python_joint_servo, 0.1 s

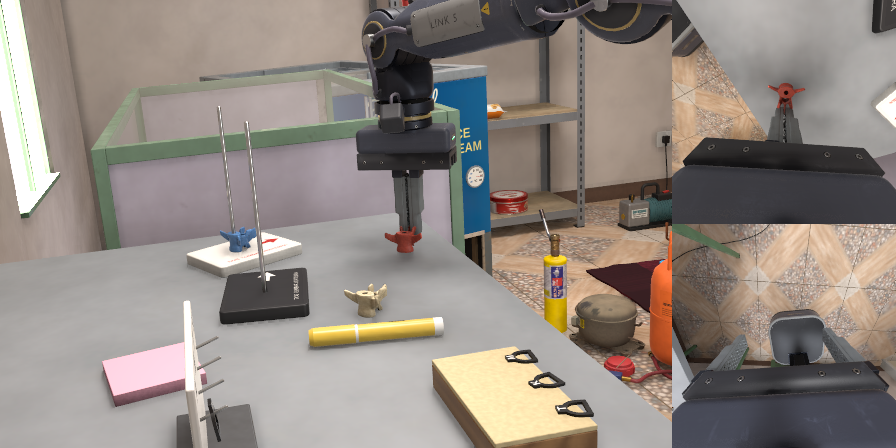R joints -44 49 -9 84 -11 60 44, 438 81 132, 0 0 -100, 0 -100 0, 110. L joints 18 72 3 21 -22 81 -53, 668 411 34, 0 0 -100, 62 79 0, 2. Torso joints 511. Camera -180 788 294, 92 -30 -26, -34 -94 -8
right.servo_j([-0.777, 0.856, -0.151, 1.469, -0.185, 1.049, 0.776])
right.gripper.move(0.110)
left.servo_j([0.313, 1.260, 0.054, 0.361, -0.390, 1.417, -0.925])
left.gripper.move(0.002)
torso.move(0.511)

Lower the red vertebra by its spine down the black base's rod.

left.servo_j([0.321, 1.186, 0.079, 0.515, -0.416, 1.349, -1.186])
left.gripper.move(0.000)
